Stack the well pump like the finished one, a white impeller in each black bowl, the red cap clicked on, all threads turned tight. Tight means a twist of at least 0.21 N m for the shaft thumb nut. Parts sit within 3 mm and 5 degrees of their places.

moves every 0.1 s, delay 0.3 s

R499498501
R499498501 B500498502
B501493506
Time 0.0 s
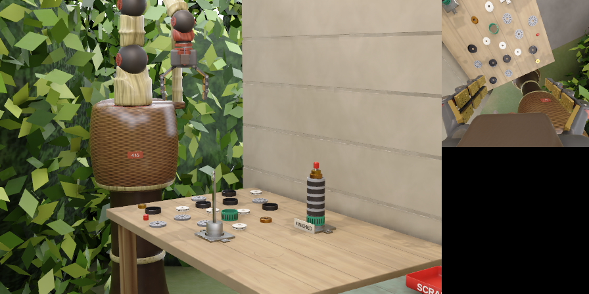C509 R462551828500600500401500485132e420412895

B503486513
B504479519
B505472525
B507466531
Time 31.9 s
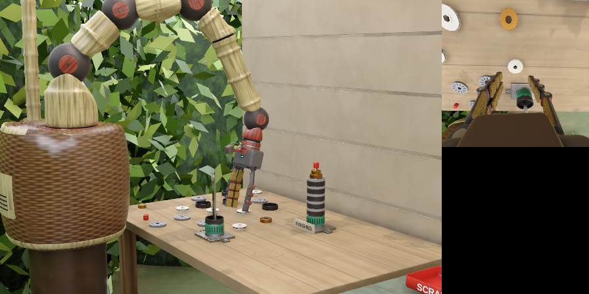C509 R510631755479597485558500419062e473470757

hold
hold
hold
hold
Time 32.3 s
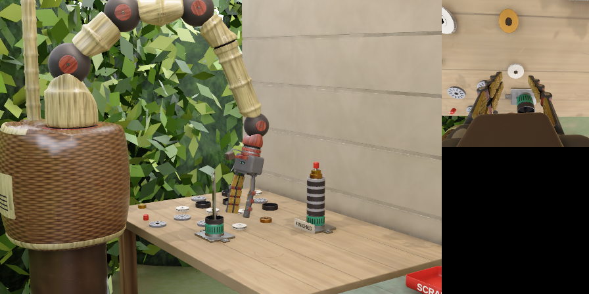C509 R510634755480597486558500419062e475474757

R499498500
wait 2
R499504500500504500500
R500511499500508500500
R501516499500510500500
R501516499500510500500
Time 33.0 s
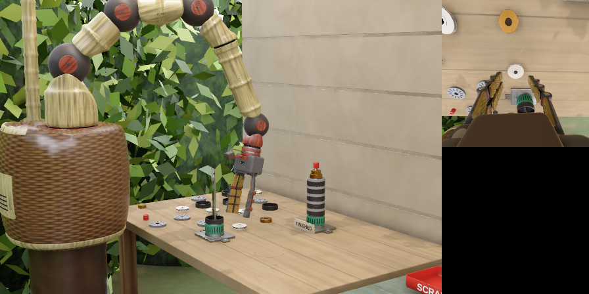C509 R510634755480597486559500419062e475474757

R499512500
R498506500500502499500
R498502500
hold
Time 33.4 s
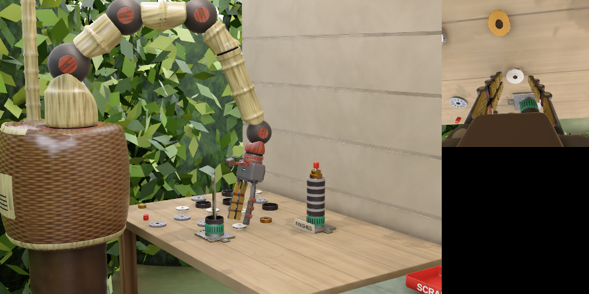C509 R511641755478597488547500412062e478480756

hold
R499498500500500500480
hold
hold
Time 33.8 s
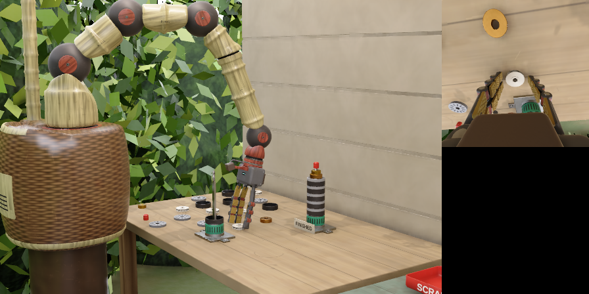C509 R511643755478597489546500411062e478482756

hold
hold
hold
hold
hold
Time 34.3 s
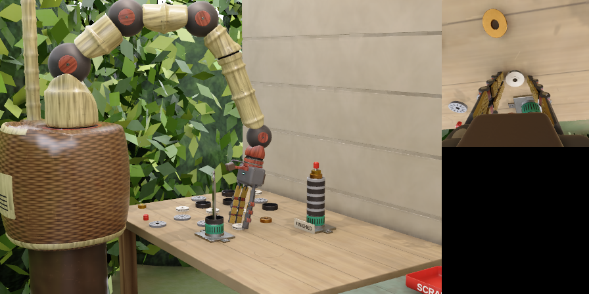C509 R511643755478597489546500411054e478482756

R499498501500500500497
hold
hold
hold
hold
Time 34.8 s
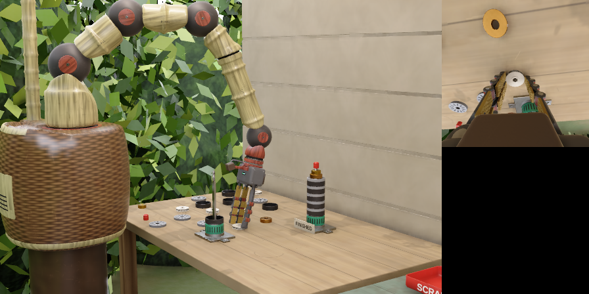C509 R511643755478597489546500411045e478482756

hold
R498491500
R498481499
R497466498
R495454497500498500500
R495446496
R494445494500498500500
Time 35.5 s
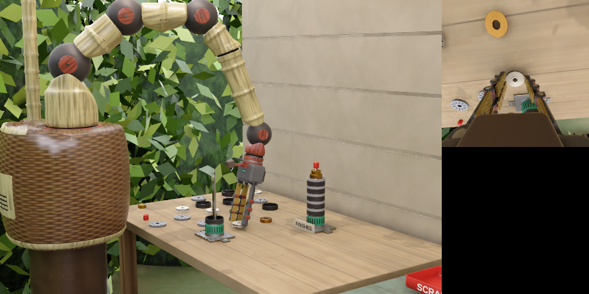C509 R511639755478597489546500411045e477479756

R493445494500498500500
R492446493500497501500
R489448489500497501500
R485451484
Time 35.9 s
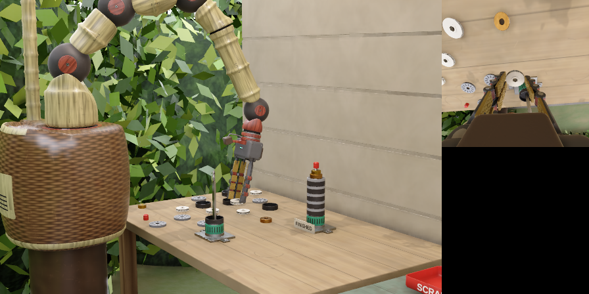C509 R509619753480597489548500412045e469461754

R478457477500498501500
R473465471499497501500
R471477469499498501500
R473487472500499501500
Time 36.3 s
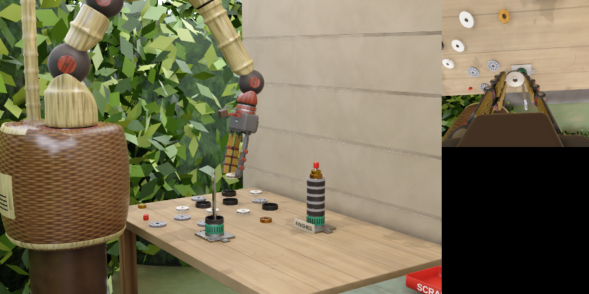C509 R505597748480597488551500414045e457444750

R480495479
R487497487
R494498495
hold
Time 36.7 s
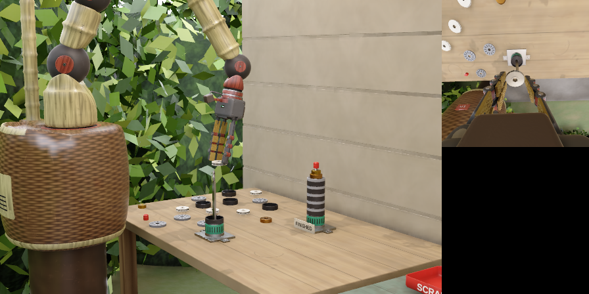C509 R493587736480597488554500416045e446434743

R498499501
R498499500499500500500
hold
R498498500
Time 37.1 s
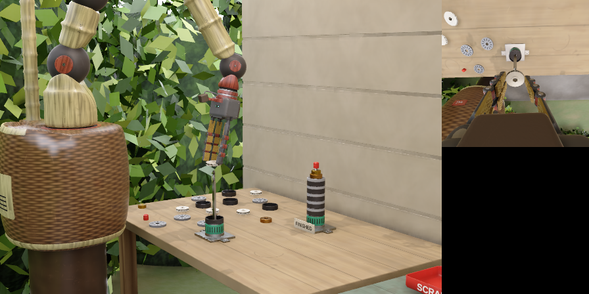C509 R491586732480597488554500416045e445433741

hold
R498503500
R499508500500499500500
R499511500
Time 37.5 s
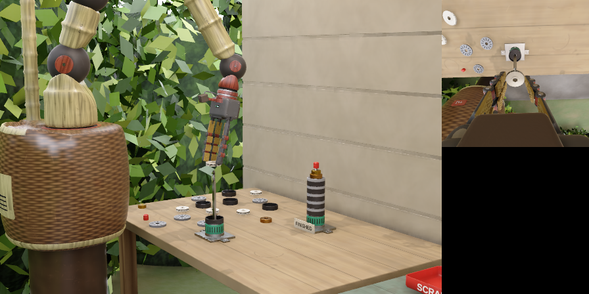C509 R490586732480597487554500416045e445433741

R499513500
R498516500
R497518501
R498516501
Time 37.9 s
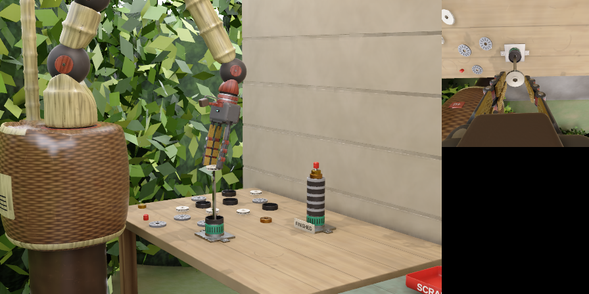C509 R491590732480597487554500416045e447435741

R498514500
R499516500
R498521500
R498528500
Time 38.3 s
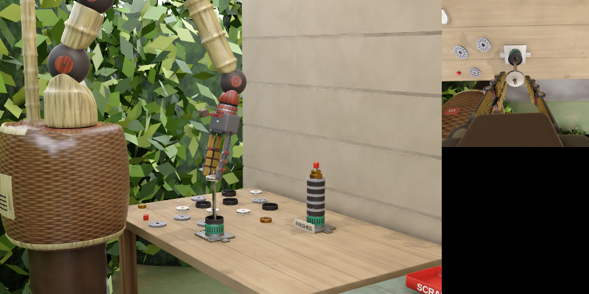C509 R490598732479597487554500416045e452440742

R498533500
R498534500
R498533501
R498529500
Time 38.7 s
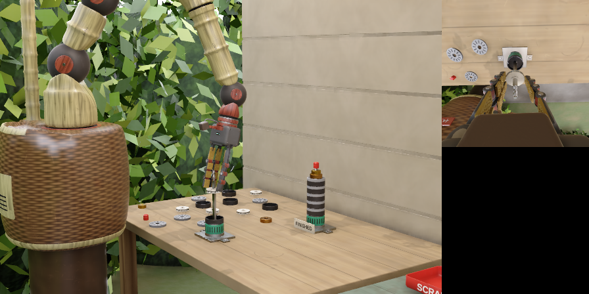C509 R490609732479597487554500416045e457447741

R498524500
R498517500
R498509501500500499511
R499503501
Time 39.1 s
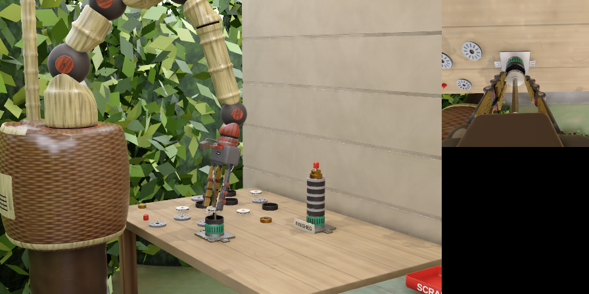C509 R490624732479597487554500416045e465458741

hold
hold
hold
hold
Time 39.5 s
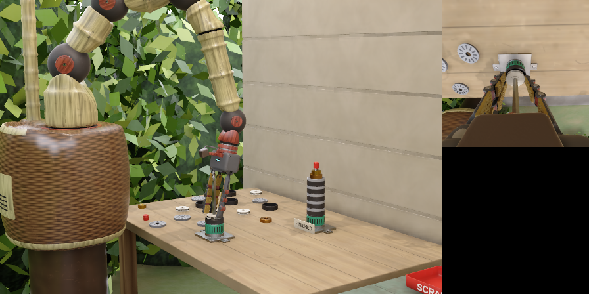C509 R490628732480597487554500416045e467462741

hold
hold
R498490500
R498480500
R499465500
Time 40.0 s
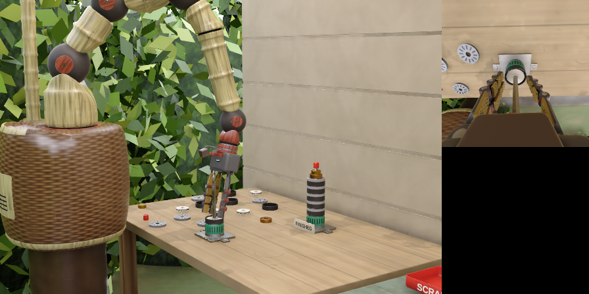C509 R490628732480597487554500416056e467462741

R499453500
R499445500
R498444501
R498446505501500499500
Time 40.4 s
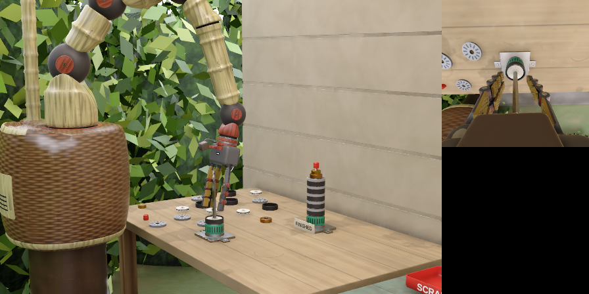C509 R490620732480597487555500416056e464456741

R497450511503500498500
R493462522503500497500
R489477534502500497518
R488497542502500497500
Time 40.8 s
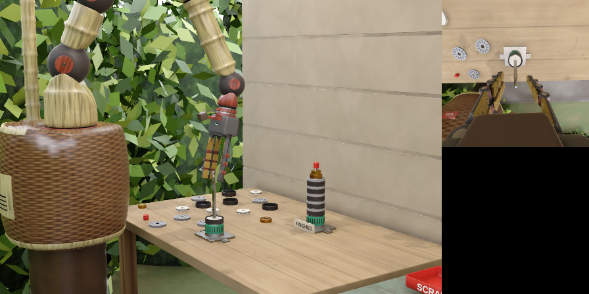C509 R490597733482597487555499416056e450439742

R488514543503500496500
R489531537504500496500
R490542529504501496500
R492549522504501496500
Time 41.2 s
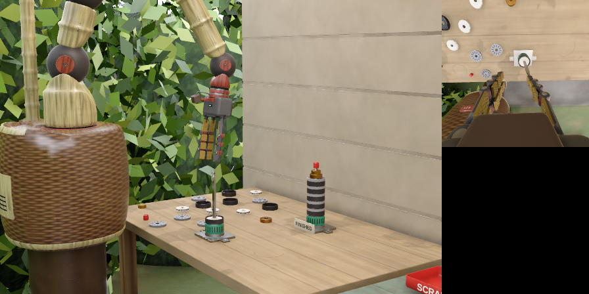C509 R487587746487599491555499416056e440430747

R494551517504500495500
R495552514504500495500
R494552513503500495500
R495548510503500496500
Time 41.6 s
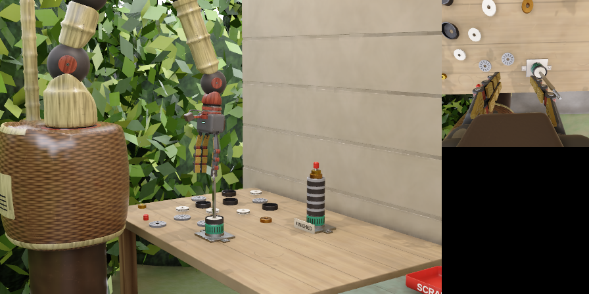C509 R484604759493600495554500416074e447439755

R496542507502500497500
R498530504
R498519502
R498508500501500499500
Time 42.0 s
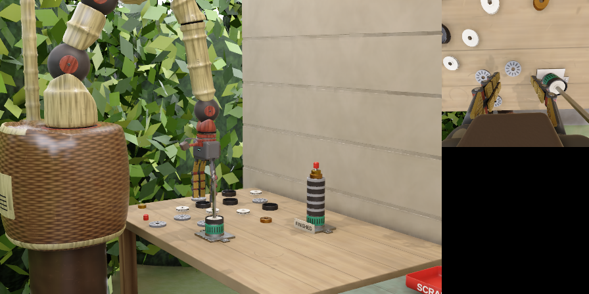C509 R482626765498600499554500416074e458455760

hold
hold
hold
hold
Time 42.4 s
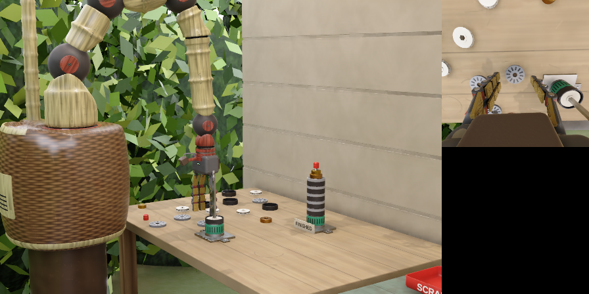C509 R482635766500600500554500416074e462464762

hold
hold
R500498500
hold
R500499499
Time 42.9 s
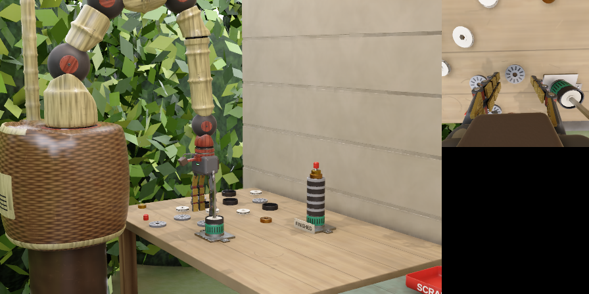C509 R482636766500600500554500416074e462464761

hold
hold
hold
hold
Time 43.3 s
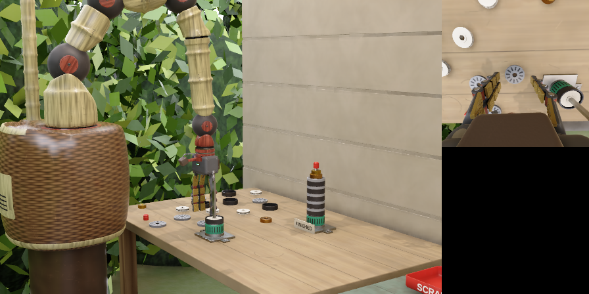C509 R482636766500600500554500416074e462464761

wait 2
R499504501500497500500
R498510501500494500500
R498515501500493500500
R499516500500493500500
R499512500
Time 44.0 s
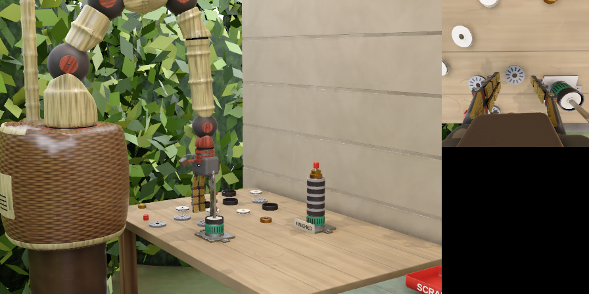C509 R482637766500600500557500418074e463465762

R499506500
hold
R499499500
R499499500500500499478
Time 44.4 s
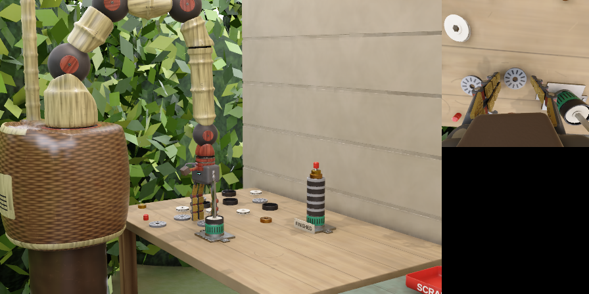C509 R482644767500600500563500422074e465471763

hold
hold
hold
hold
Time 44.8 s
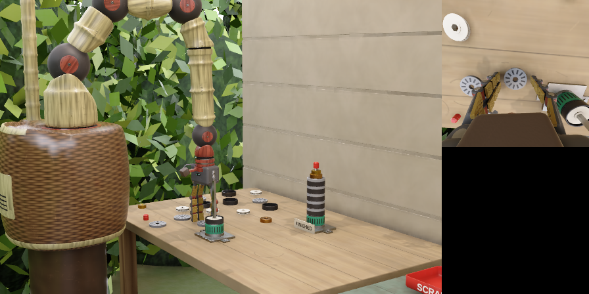C509 R482644767500600500563500422074e466472763

R499498499
hold
hold
hold
hold
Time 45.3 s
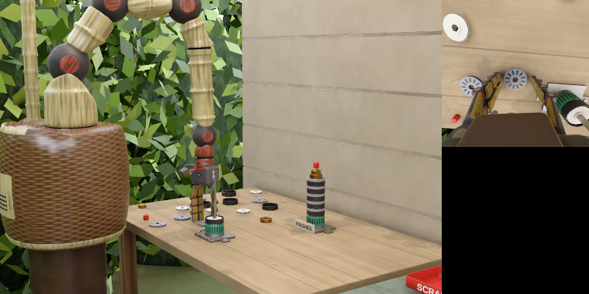C509 R482644766500600500563500422071e465472763

hold
R499498500500499500496
hold
hold
R499499500
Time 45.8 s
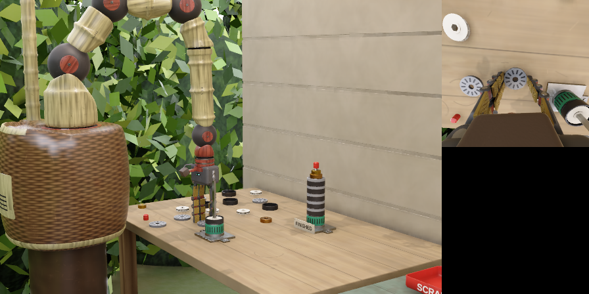C509 R482644766500600500563500422055e465472763

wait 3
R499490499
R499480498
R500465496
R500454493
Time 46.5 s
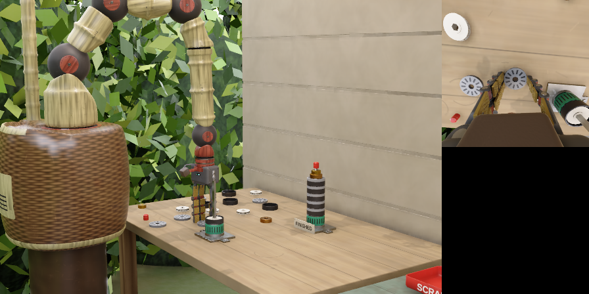C509 R482644766500600500563500423055e465472763

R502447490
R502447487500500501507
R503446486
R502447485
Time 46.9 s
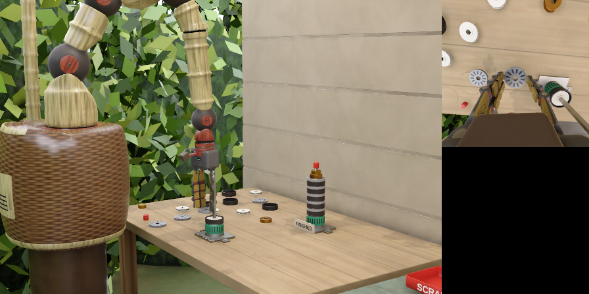C509 R482628764501600500563499423055e460459760

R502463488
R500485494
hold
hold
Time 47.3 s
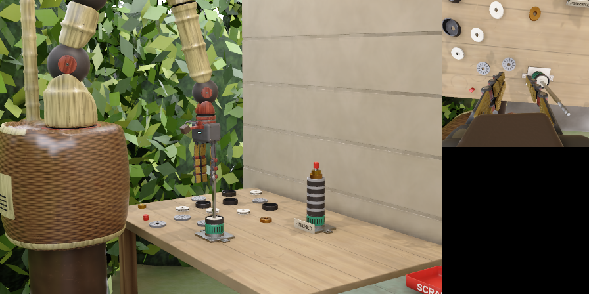C509 R484606758501600500563500423053e447441753

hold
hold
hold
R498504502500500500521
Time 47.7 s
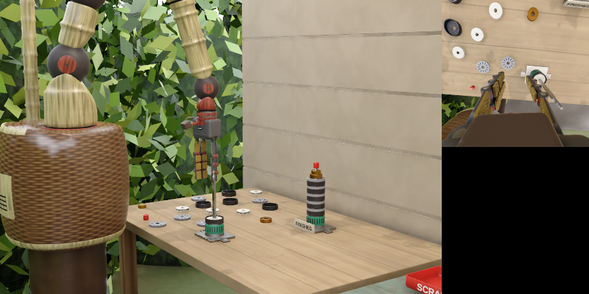C509 R484605758500600500563500423053e445439752

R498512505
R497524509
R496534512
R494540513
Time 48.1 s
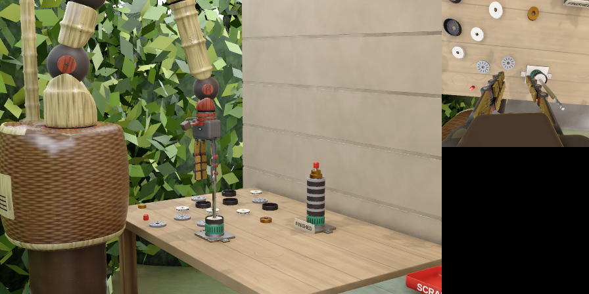C509 R484606758500600500563500423052e446439752

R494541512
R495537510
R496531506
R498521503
